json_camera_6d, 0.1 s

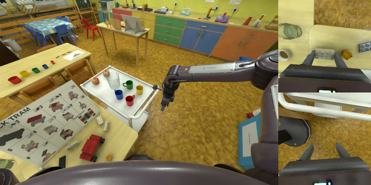R 176 89 670, 0 64 77, 38 -71 60, 75. L -761 300 588, -1 64 77, 55 -64 53, 62. Base. Head -1 50. Camera 669, 0 -64 -77
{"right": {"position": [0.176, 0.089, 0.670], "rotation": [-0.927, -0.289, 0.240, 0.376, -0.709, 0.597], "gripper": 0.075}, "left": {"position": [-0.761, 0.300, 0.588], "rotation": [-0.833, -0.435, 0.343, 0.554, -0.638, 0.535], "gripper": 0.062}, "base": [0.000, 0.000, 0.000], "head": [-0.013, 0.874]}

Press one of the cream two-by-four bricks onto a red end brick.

{"right": {"position": [0.177, 0.089, 0.670], "rotation": [-0.927, -0.290, 0.240, 0.376, -0.709, 0.597], "gripper": 0.075}, "left": {"position": [-0.761, 0.290, 0.574], "rotation": [-0.834, -0.434, 0.342, 0.552, -0.640, 0.535], "gripper": 0.052}, "base": [0.000, 0.000, 0.000], "head": [-0.013, 0.874]}
